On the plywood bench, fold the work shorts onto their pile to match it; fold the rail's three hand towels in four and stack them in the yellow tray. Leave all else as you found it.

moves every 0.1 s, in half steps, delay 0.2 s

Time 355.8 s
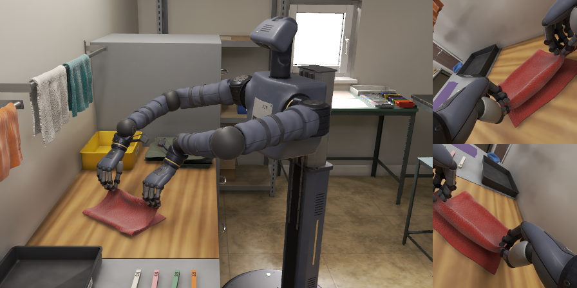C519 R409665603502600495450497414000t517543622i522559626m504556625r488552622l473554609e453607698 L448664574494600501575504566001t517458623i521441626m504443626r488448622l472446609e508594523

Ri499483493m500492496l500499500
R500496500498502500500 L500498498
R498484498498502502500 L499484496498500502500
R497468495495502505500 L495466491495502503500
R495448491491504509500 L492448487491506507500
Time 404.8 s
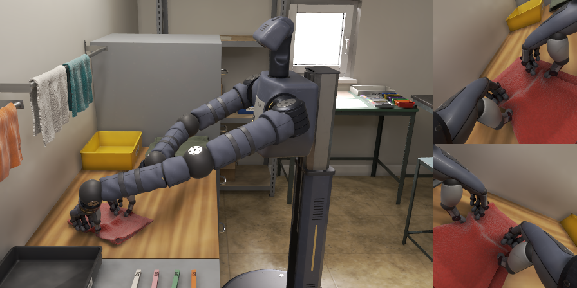C519 R420677577491598484404496529011t517541619i520562623m504572623r488573621l472574609e473621654 L403677551510598515567505426012t517458619i520435623m504428624r487428622l472426610e487613536

Rt499497503i500495500m500496501r500492500l500494500 Lt499503502i500504500m500505500r500506500l500506500
R500506498t499495503i500497500r500493500l500494500 L503508496t499506503i500503500m500503501r500505500l500505500
Rt499494503r500494500l500495500 Lt498507503i500501500r500505500l500504500
Rt499494503i500499501r500494500l500496500 L503510496t498508504i500500501
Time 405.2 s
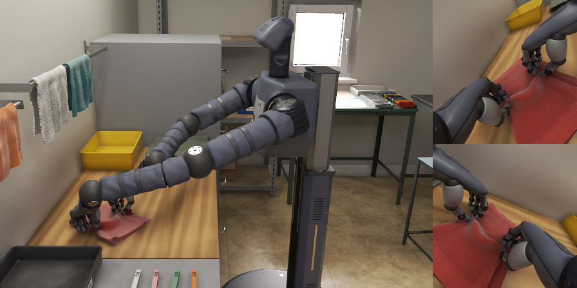C519 R420677577491598484404495529008t517541620i521560624m504567624r488566622l472567609e473621654 L403677551509598515567505426009t517458619i521436624m504432624r487434622l472432610e487613536

Rt498494503i500500501m500499501r500496500l500499500 Lt498507503i500499501r500501500
Rt498491502i500504501m500501501r500501500l500504500 Lt499508502i500497501m500500501r500497500l500497500
R502506500t498489502i500509501m500503501r500506499l500508500 Lt499511502i500494501m500498501r500494500l500493500
Rt498489502i500509501m500504501r500507499l500509500 Lt499511502m500497501r500493500l501493500
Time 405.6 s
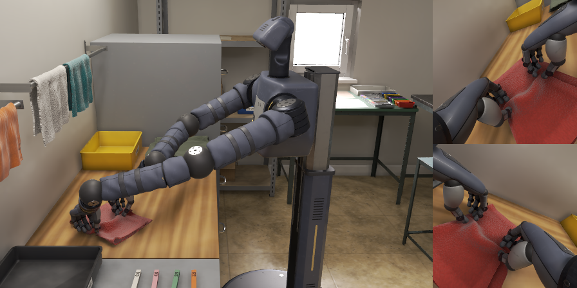C519 R420677577491598484404495529013t517535623i521560625m504566625r488563622l472564609e473621654 L403677551509598515567505426015t516465623i521436625m504433624r487436622l472435610e488613535

Rt499490501i500506500r500506499 Lt498511502i500495501
Rt499492501m500503501r500505500 Lt498510501i501496500m500497501
Rt499493501 Lt498509501
Rt499495500 Lt498509501m500497501
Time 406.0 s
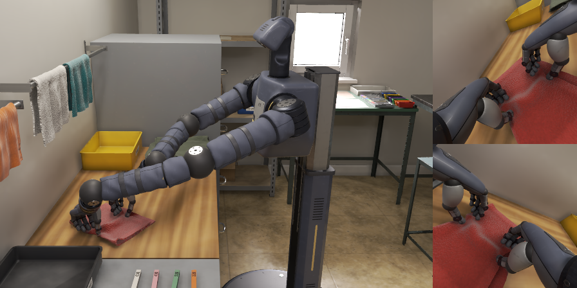C519 R420677577491598484404496529029t515525624i521569625m504569625r488570621l472572609e473621654 L404677551509598515567505426027t516473624i521431625m504432625r487430622l473428610e488613535

Rt500505499i500498500m499500500r500494501l500494500 Lt499498500i500502500m500499500r500506500l500505500
Rt501516496i500493498m500497499r500493500 Lt501484496i499509498m500503499
Rt502527492i500488497m500494498 Lt502471491i499515496m500507498
Rt503531488i499485495m500492497 Lt503468488i499517495m500509498
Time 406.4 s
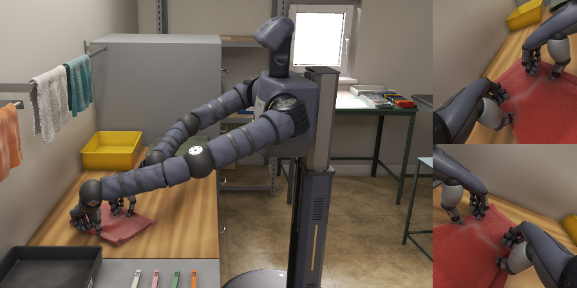C519 R420677577491598484404496529025t516528624i521567625m504568625r488568622l472568610e473621654 L404677551510598515567505426026t516472624i521432625m504431624r487434622l473432610e488613535

Rt502523490i499488496m500492498r500497500l500498500 L501508496i499513496m500508498r500502500l500502500
Rt501512495m500493499r500496500l500497500 Lt502487494i500511497m500507499r500503500l500504500
R500506500t501510496i500491498m500493499l500497500 L503508494t501490495i500511496m500508498r500503500l500504500
Rt501511495i500490497m500493498r500496500l500497500 L503508496t501492497i500511497m500506499r500503500l500504500
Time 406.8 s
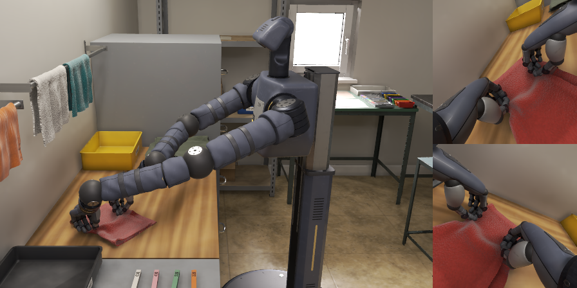C519 R420677577491598484404496529000t517550617i520558622m504563623r488564621l472565609e473621654 L403678551510598515567505426000t517448616i520442623m504439623r487437622l473435610e488613535

Rt501510496i500490497m500493498r500496500l500496500 L501510496t501494498i499510497r500503500l500504500
R500500500500500500500t500505498i500493498m500495499r500496500 L500500500500500500500t499521508i500495502m500496503r500497500l500498500
Rm500495499r500496500l500497500 L500500498t499521508i500494503m500495504
Rt500506498i499492498m500494499r500496500l500498500 Lm500494504r500495500
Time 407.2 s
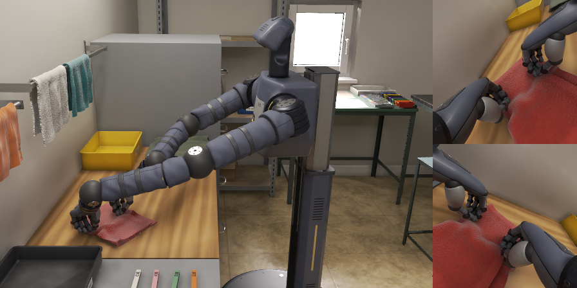C519 R420677577491598484404495529000t517550618i521557623m504561624r488560622l472561609e473621654 L403677552509598515566505425000t516450618i521442624m504442623r488441621l473439610e488613535

Rt501507497l500498500 Lt499510503r500499500
Rt501508497i499491497r500497500 Lt499508502i500497501
R498504500m500494498r500497500l500498500 Lt499508501i500498500m499496502
Rt500503500i500495498m500496499 Lt499505501i500501500m499497502l500502500
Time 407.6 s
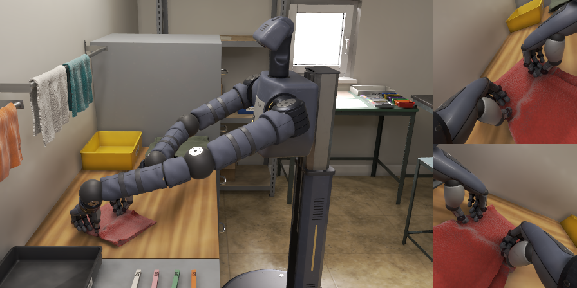C519 R420677577490598484404495529000t517549619i520556624m504559624r488557622l472558609e473621654 L404677551509598515567505426012t516465624i521437626m504439625r488437621l473436610e488613535

Rt500500501i500496499m500497499 L500508500t500499500i500505499m500500501r500508500l500508500
R500506500t500499501i500497499r500498499l500499500 L500510500t501490497i500510497m500502499
Rt499497502i500497500m501499500r500497499l500499500 Lt502481494i499513496m500504498
Rt499496502i500499500 L500510498t502481493i499511496m500504498
R500506500t499495502l500499500 L500510498t501489496i500505498r500501500
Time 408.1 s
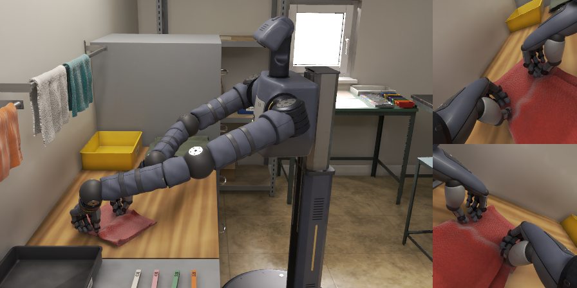C519 R420677577490598484404495529000t516546621i521557625m504557624r488556622l472556610e473621654 L403677552509598515566505425000t516458622i521446624m504441624r488444621l473443610e488613535

Rm500500501l500499500 Lt501494498r500501500l500501500
Rt499496501r500498500 L503510496t500498499i500503499m500502500
Ri500501500 Lt500501501i499502500m500501501r500501500
Rt500501500i500499500m499500500l500499500 Lt501494498i499505499m500503500
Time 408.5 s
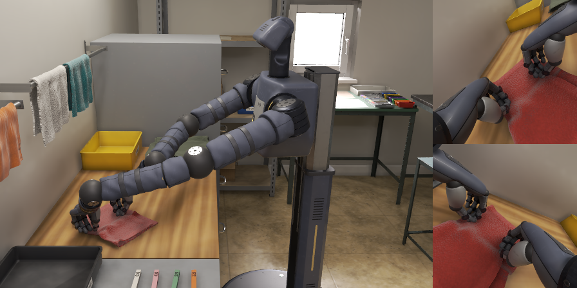C519 R420677577490598485404495529000t516542623i521556625m504556624r488555622l472555609e473621654 L403677552509598515566506425000t516455621i521446624m504442624r488446621l473444610e488613536

Rt500506498i500496499m500499500 Lt502486494i499510496m500505499l500501500
Rt501515494i500491497m500496499 Lt503478489i499514494m500507498r500501501
Rt503525487i499486494m501493497 Lt504478488i499515493m500507497l500502500
Rt503526485i499485493m500492496r500498499 Lt505479488i499516493m500507497r500501500
Rt503525486
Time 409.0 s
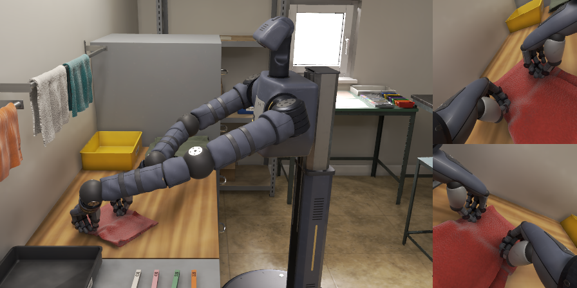C519 R420677577490598484404495529000t516545622i521554624m504556625r488554622l472554609e473621654 L403677552509598515566506425000t514451620i520446624m504444624r488447622l473445610e488614536

R500508500 L501512494
Rr500498500l500499500 Lt507480489m501507498
Ri499484493m501492497 Li503518493r500501500
R498502500500500500500 L498502500500500500500t503506505i505503501m500496502r500504500l500505500
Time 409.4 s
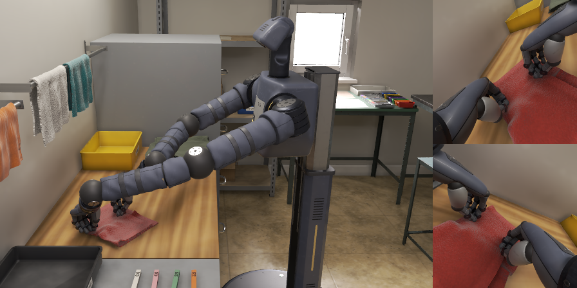C519 R420677577490598484404495529000t516547621i521555624m503555624r487553622l472554609e473621654 L403677552509598516566506425000t512451620i516445625m504445623r488448621l473446610e487614536

Li505504501
Rm501492496r500498499l500499500 Lt503503504i504506500r500504500
Rr500498500 Lt502499501i501508498
Lt502493497i499509497m500501500r500499500l500498500
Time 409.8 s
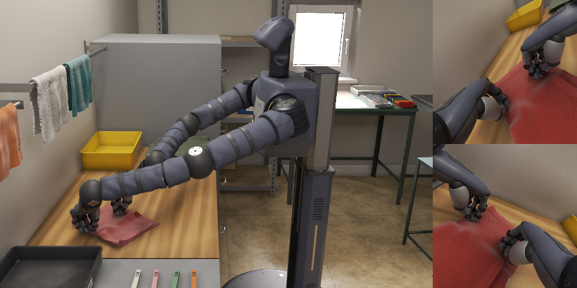C519 R420677577490598485404495528000t515551620i523555625m504552623r487552622l472553609e473621654 L403677552509598516566506425000t514455624i521446627m504444624r488452621l473451610e488613535

Lt504480491i498516494m500505499r500499500l500499500
Rt500493505i498497501m500499502r500496500l500496500 Lt506469482i498521490m500508497
R500504498 L500508498i498521490
Ri498495500m500498502
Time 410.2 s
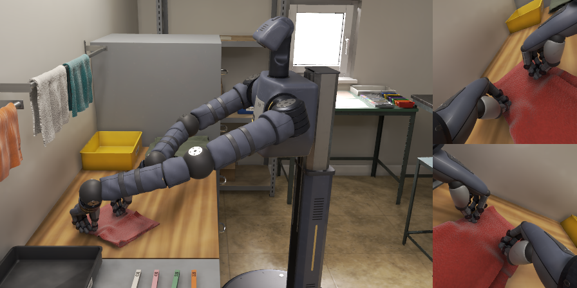C519 R420677577490598484404495528000t515551620i523555625m504552623r487551622l472552610e473621654 L403677552509598516566506425000t512452623i520448626m504444624r488452621l473450610e488613536

Rt500501501i499492498m500496500 L500508498m501508497
Rt500503499i499494498m500499500 L500510498t507474485
Rt502516493i498487495m500496497
R500508500t503529486i497481492m500493496
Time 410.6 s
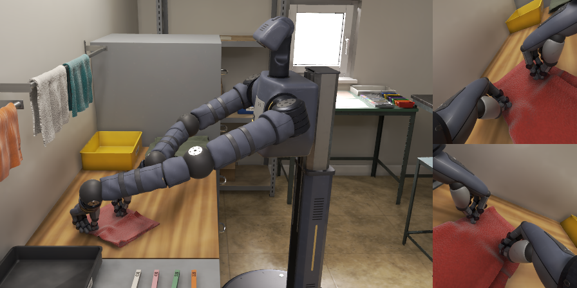C519 R420677577490598484404495528000t515545625i522554627m504549625r487549622l472549610e473621654 L403677553509598516566506425000t512449621i522453625m503445624r488452621l473450610e488614536

Rt505533482i498478490m501491495
R498506500 L500510498
Rt505526484i495482491
hold
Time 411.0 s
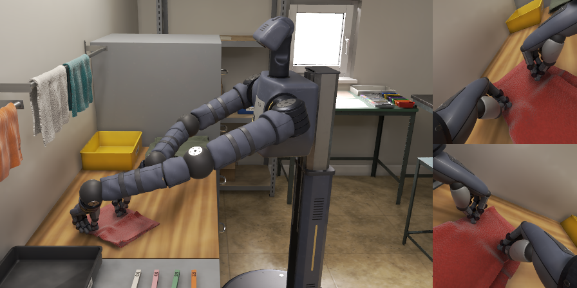C519 R420677577490598484404495528000t514552622i522551626m505550625r487548622l472549610e473621654 L403677553508598516566506425000t512448621i522453625m503444624r488452621l473450610e487614536

hold
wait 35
R500494500 L502500498
R500484500t504523487i497483492m500492496 L502488498i497516492
R498476500t503514492i497488494m499495497r500502500l500503500 L502480498t506484492i498510495m501506498r500498501l499498500
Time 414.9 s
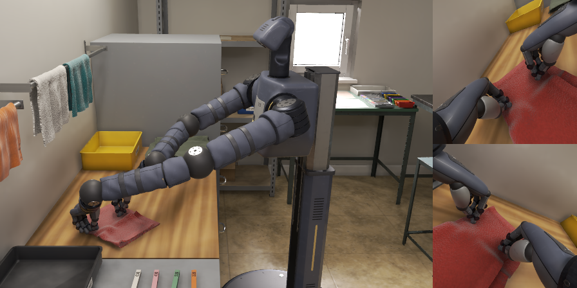C519 R420676577490598485404495528000t515552622i522550625m505550625r487548622l472549610e473621654 L403677553508598516566506425000t512448621i522453625m503444624r488452621l473450610e488614535

R500474500t501500499i499497498m499500499r500505500l500505500 L504476501t504501499i499500499m501503499r500494500l498493500
R500480500500502500500t501484502i500509500m500509500r500513501l499511500 L506480501t503516503i500490501m501497500r500492500l500489500
R500488500t502487503i500504500m500505501r500506500l500506500 L504488501t503513503m501500500r500493500l500494500
R500492498502502502500t501480503i500510500m500510501r500508499l500507500 L502492498502502500500t503517503i501487501m500494500r500491500l501491500
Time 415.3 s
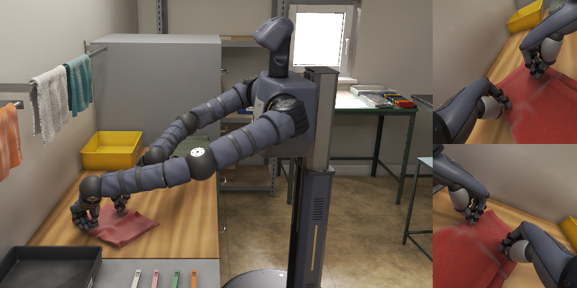C519 R420672577490598484404495529000t514551621i522553625m504551624r487553622l472554609e472619654 L404673552509598515566506425000t512452621i521452624m504443625r488447621l471444610e490612530

R502494500502504502500t501486503i499503500m500506501r500503499l500504500 L502494498t503509502i500493501m500498500r500495500l500496500
R502494500t500489501i500508500m500509501r500508500l499509500 L502494498t501509500i499492500m500493500r500492500l500493500
R502494498502502500500t500496500i500503500m500504500r500504500l500505500 L502494500500502502500t500504500i499496500m500497500r500496500l500497500
R504494499502502500500t500493500i500507500m500507500r500507500l500508500 L502494500t500507500i500493500m500493500r500493500l500493500
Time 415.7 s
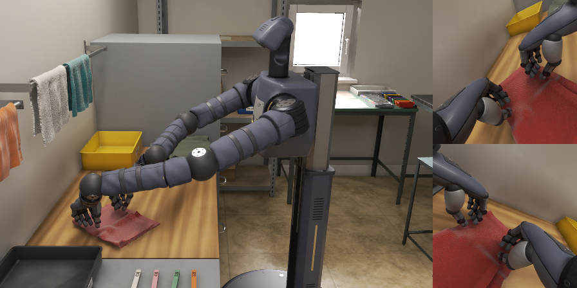C519 R420670576489598485405494531012t515533624i521561625m504561625r487561622l472562609e472619654 L404672552509598516566506425013t515467624i521439625m504439625r488439621l472436610e491612529

R504496501t500497500i500503500m500502500r500503500l501503500 L502496498t500504500i500497500m500497500r500497500l500497500
R502496500500504502500t500493500i500507500m500507500r500507500l500507500 L503496496t500507500i500494500m500494500r500494500l500494500
R504496501t500496500i500503500m500503500r500503500l500503500 L502496498502500502500t500504500i500497500m500497500r500497500l500497500
R506498499502502502500t500493500i500506500m500507500r500506500l500507500 Lt500506500i500494500m500494500r500494500l500494500
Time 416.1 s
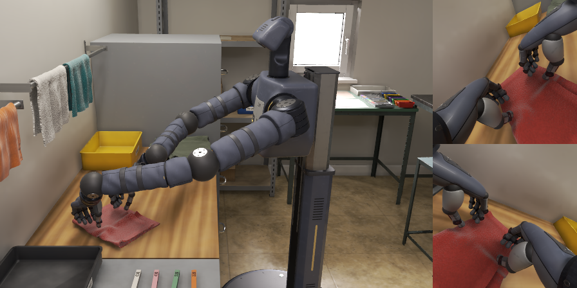C519 R420669576488598486406493533025t515527624i521567625m504567625r487568622l473569610e472618653 L405671552508598516565507424026t515474624i521433625m504433625r488432621l472430610e491612528

R504498501502502500500t500497500i500503500m500503500r500503500l500503500 L502498498m500497500
R504498499502502500500t500494500i500506500m500506500r500506500l500506500 L502498498500502500500t500506500i500494500m500494500r500494500l500494499
R504498499t500497500i500503500m500503500r500503500l500503500 Lt500504500i500497500m500497500r500497500l500497499
R506500499500502502500t500494500i500506500m500506500r500506500l500506500 L500498498t500506500i500495500m500494500r500495500l500494500
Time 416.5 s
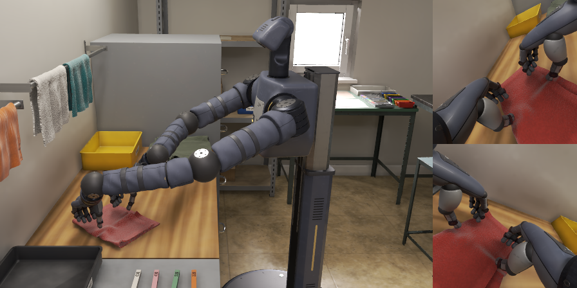C519 R421669576487598488406492534037t515521624i521573625m504573625r487574622l472576610e472618652 L405670551507598517564508424038t515480624i521426625m504427625r488426622l472424609e492612527

R506500499500504502500t500496500i500503500m500503500r500503500l500503500 Lt500504500m500497500l500497500
R506500499t500495500i500505500m500504500r500505500l500504500 L500500498502502502500t500504500i500496500m500496500r500496500l500496500
R504500499502502500500 Lr500497500
R502500500 Li500498500m500498500
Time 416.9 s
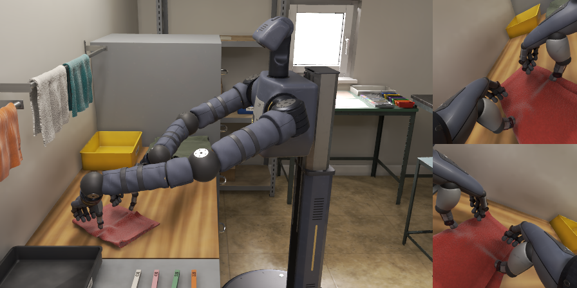C519 R422669576486598488407491536048t514515624i521578625m504578625r487579622l472581610e473619651 L405670551507598517564509423049t515485624i521422625m504422625r488421622l472419609e492612527

hold
hold
hold
R502500500t501498500i500501500m500502500r500501500l500502500 L504500501t500502500i500499500m500499500r500499500l500499500
R506502499t501496500i500503500m500504500r500503500l500504500 L506500499t500504500i500496500m500496500r500497500l501497500
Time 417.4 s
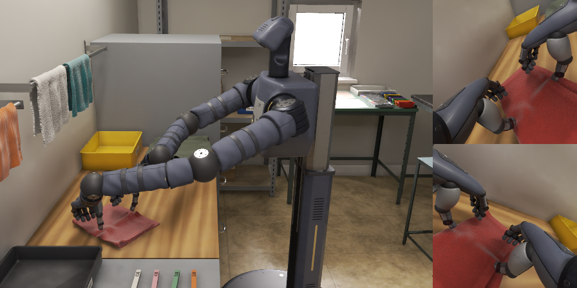C519 R423669576486598489407491536051t514514624i521580625m504580625r487581622l472582610e473619651 L405670551507598517563509423052t515486624i521420625m504420625r487419622l472417609e492612527

R510506499498498500500 L508502497r500497500
R510508497t500497500i500503500m500503500r500503500l500502500 L508504497t500503500i500497500m500497500r500497500l500497500
R508512499t500497500i500503500m500503500r500503500l500502500 L508508499500500498500t500503500i500497500m500497500r500497500l500497500
R506514499500498500500 L504510499r500497500
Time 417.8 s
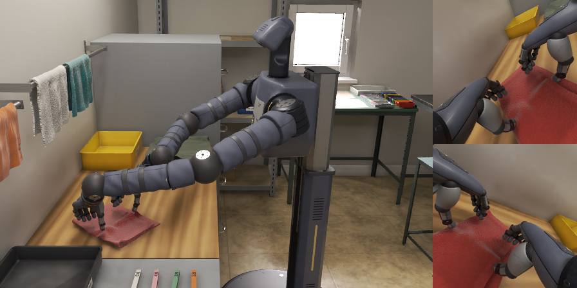C519 R424670576486598488407491536058t515510624i521583625m504583625r487584622l472586610e473619651 L406670551507598517563509423058t515490624i521416625m504416625r487416622l473414609e493612526

R504518501 L502514500
R502520500 L500518500
R500520500l500501500 L500518500
R500516500e500498498 L500516500
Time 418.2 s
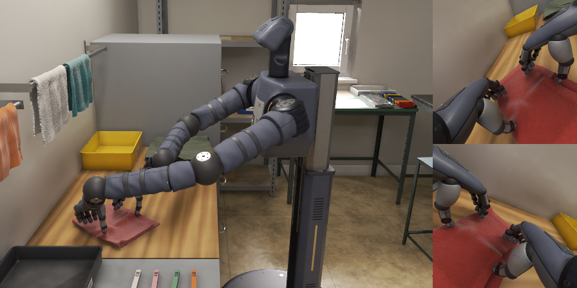C519 R425673575486598488407491535063t515508624i521585625m504586625r487586622l472588610e474621651 L407673550507598517563509423063t514492624i521414625m504414625r487413622l473412609e493614526

Re500498502
hold
hold
Lt501501500
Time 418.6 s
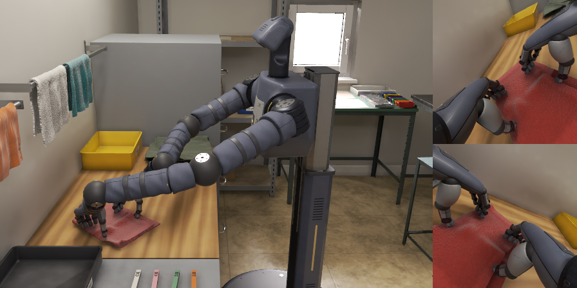C519 R425676575486598488407491535063t515508624i521586625m504586625r487586622l473588609e474622651 L407676550507598518563509423063t514492624i521414625m504414625r487413622l473412609e493615527

hold
R498502500 L502504502
R498504500 L502506502
R500506500 L502506502
R500506500 L500506500
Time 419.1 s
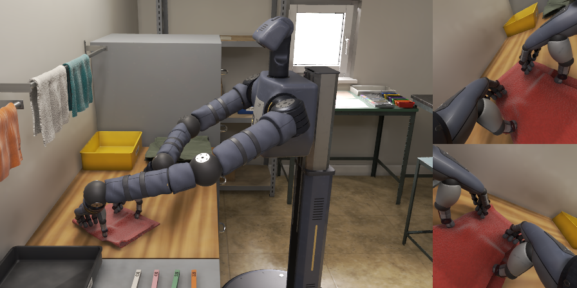C519 R425676575486598488407491535063t515508624i521586625m504586625r487586622l473588610e474622651 L407676550507598517563509423064t515493624i521414625m504414625r487413622l473412609e493615527

R500506500
Rt500501500r500497500l500498500 L500506502t500497500i500503500m500503500r500503500l500502500
R498506500t500511500i499495500m500497500r500494500l500494500 Lt500488500i500506500r500506500l500506500
Rt501521498i499489499m500494499 Lt501477498i499512500m500506500r500506500
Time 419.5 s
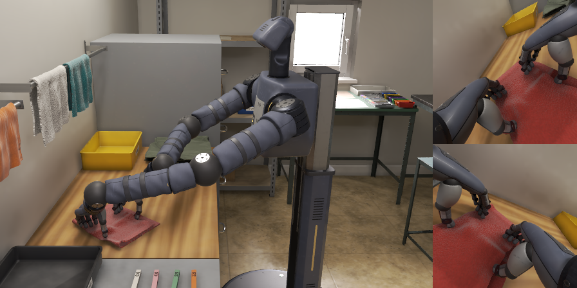C519 R425676575486598488407491535063t515508624i521586625m504586625r487586622l473587610e474622651 L407676551507598517563509423063t515493624i521414625m504414625r487414622l473412609e493615528

R498506500t502527496i499486499m501492499r500496500l500497499 L500508500t502471496i499514499m500507499r500505500l500505500
R498508502t501518497m500492499r500494500l500496499 Lt501483497m500508499r500507500l500506500
Rt500506499i500494500m500493500r500491500l500492500 Lt500494499i500506499m500508499r500510500l500509500
R500504500t499498501m500493500r500491500l500491500 L500504500t499503501r500509500l500509500
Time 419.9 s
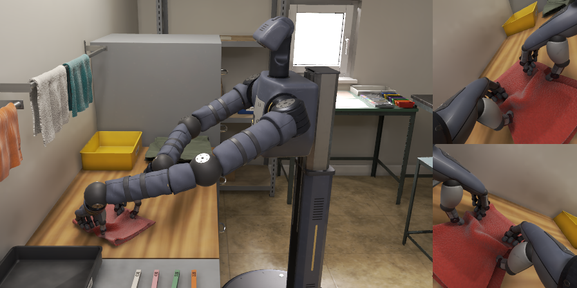C519 R425677575486598488407491535029t517532621i520572625m504579624r487579622l473581609e475622651 L407677551507598517563509423027t517467621i520429625m504421624r487421622l473420609e493616528

Rt499495501r500493500l500493500 L502504500t499505501i501501500m500505500r500507500l500507500
R500506500t499495501r500494500l500495500 L500506500t499505502r500505500l500504500
R500508500t499495502 L500508498t499505502m500502501l500503500
Rt499495502i500501501m500499501 Lt499505502i500499501
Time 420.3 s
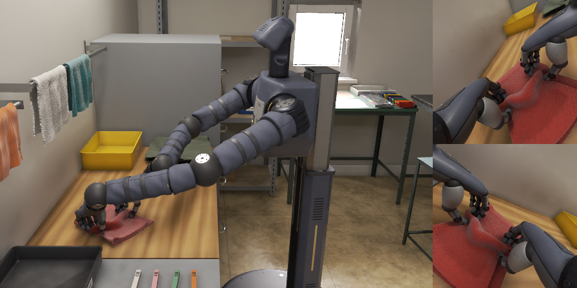C519 R424677575486598488407491535026t516530622i520569625m504573624r487570622l473571609e475622650 L407677551507598518563509423025t516469622i521431624m504427624r487431622l473430609e493616528

R502508498l500499500 L503510496r500502500l500502500
R502510498m500499500r500497499l500498500 Li500500501m500502500r500502500
Ri501499500m500498500r500496499 Li500501500r500503500l500502500
Lr500502500
Rt498493502i500502500m500501501r500501500l499503500 Lt500508501i500498500m500499500r500498500l500497500
Rt498488502i500507500m500506501r500509500l499510500 Lt500513501i500493500m500494500r500490500l500490500
Rt498484501i500510500m500509500r500512500l500513500 Lt500516501i500490500m500491500r500489500l500487500
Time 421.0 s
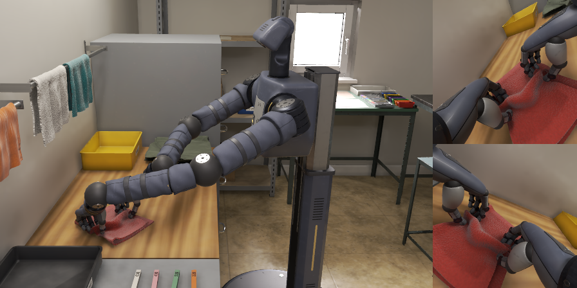C519 R424677575485598488407490535026t517529623i521569625m504571625r487567622l473568610e475622650 L407677551507598518563509423025t515470623i521431625m504429625r487434622l473433609e493616528

Rt498483501i500509500m500509500r500512500l500511499 Lt499516501i500491500m500492500r500487500l500490500
Rt498483501i500505500m500507500r500509500 L500512498t499515501m499494500l500493500
Rt498484500r500504500 Lt498515501m499496500r500496500
Rt498484500r500501500l500501500 L501512496t498514501
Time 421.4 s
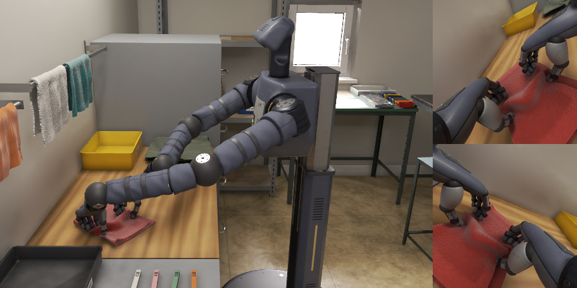C519 R424677575486598488407491535043t516522624i521580626m504580625r487579622l472582609e475622650 L407677551507598518563509423044t516479623i521421625m504420625r487421622l473420609e493616528

Rt498485500r500499500 Lt498513501m500499501
R502510498 Lt498512500
Rt498497501i500497500m500497500r500496500l500497500 Lt499503500i500503500m500503500r500503500l500503500
Rt499507500i500496500m500498500r500494500l500495500 Lt500494500i500504500m500501500r500505500l500505500
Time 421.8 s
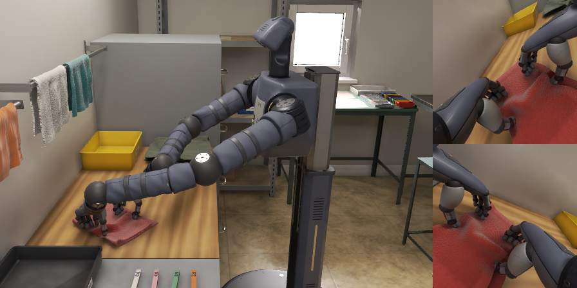C519 R424677575486598487407491535053t516513624i521581626m504582625r487582622l472583609e475622651 L407677552507598517563509423053t516486624i521419625m504418625r487419622l473417609e493616528

Rt500523497i500490498m500495499 L503512494t501479497i499510499m500505499
Rt502535492i499484497m500492498l500497500 Lt502466492i499516497m501508498r500503500l500503500
Rt502534490i499483496m500490498r500497500l500496500 Lt502466490i499517497m501511498r500504500l500503500
Rt502520494i500488498m500490499r500494500l500493500 Lt501480494i500512498m500510499r500507500l500507500
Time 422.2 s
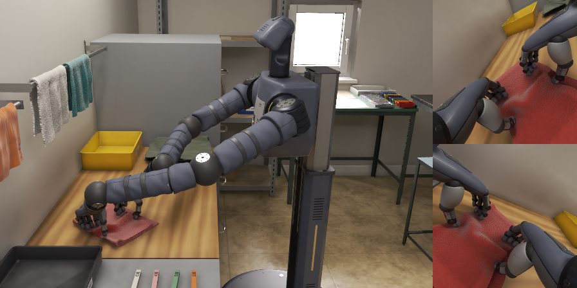C519 R425677575486598487407492535037t516524623i521573624m504579625r487576622l472579609e475623650 L408677551507598517564508423037t517476623i521427625m504421625r487423622l473421609e493616528

R500504500t500504500i500494499r500493500l500492500 L500506498t500497500i500507499r500508500l500508500
Rt499496503i500496500m500495500r500493500l500493500 L503508496t499503502i500505499r500507500l500508500
R500506498t498494503i500497500m500496501r500493500l500494500 Lt499506503i500504500m500503500r500506500l500506500
R500508498t498492503i500499501m500498501 L500510498t498507503i500502500
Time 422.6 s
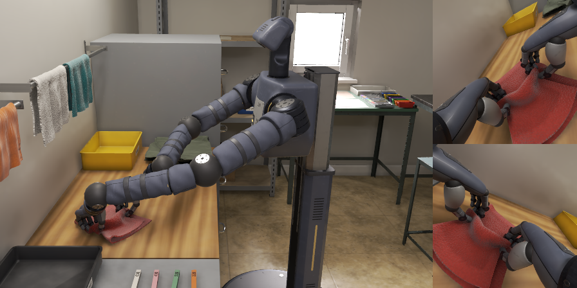C519 R425677575486598488407491535010t518543619i521565624m504570624r487570622l472571609e475623650 L407677551507598518563509423011t517458619i520434624m504429624r487431622l472429609e493616528

Rt498493503r500495500l500497500 Lt499507503i500500501m500502501
Rt499494502l500498500 Lt499507502r500503499l500501500
R502510498t499495501m500499500r500496500 L503512496t499506502
Rt499493501i500502500m500500501r500499499l500501500 Lt499507502i501498500m500499500r500500499l500499500
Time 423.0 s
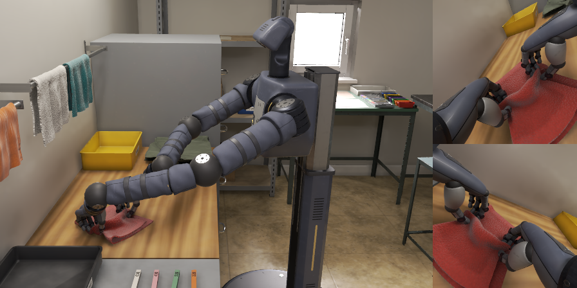C519 R424677575485598488407490535016t516536622i521564625m504569625r487566622l472566609e475622650 L407677552507598518563510423015t517463622i520435625m504431625r487435622l472434609e493616528

Rt499490502i500505501m500502501r500503499l500506500 Lt499511502i501495500m500498500r500495500l500495500
Rt499488502i500507500m500503500r500506499l500509500 Lt499513502i500494500m500497500r500492500l500492500
Rt499488502m500503500r500506500 Lt498514502i500495500m500497501
Rt498488502i500503500m500503501r500505500 Lt498514502r500495500
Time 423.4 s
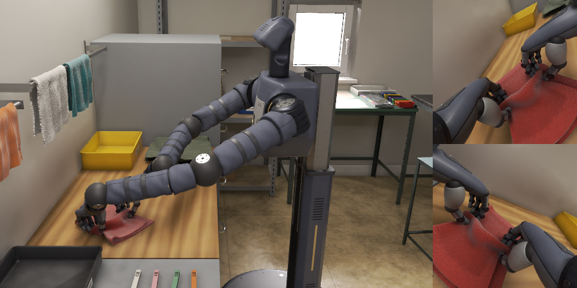C519 R424677575485598488407490535022t516532623i521567625m504569625r488567621l472569609e475623650 L407677552507598518563510423020t516467623i521432625m504430624r487433621l472431609e493616528

Rt498488502r500504500 L501512496t498514502m500498501r500498500
Rt498488502m500502501 Lt498514502
Rt498494501i500498500m500498500r500498500l500498500 Lt498506502i500502501m500502501r500503500l500502500
R500510500t499505499i500496499r500493500l500494500 Lt500493499i500504500m500502500r500506500l500505500
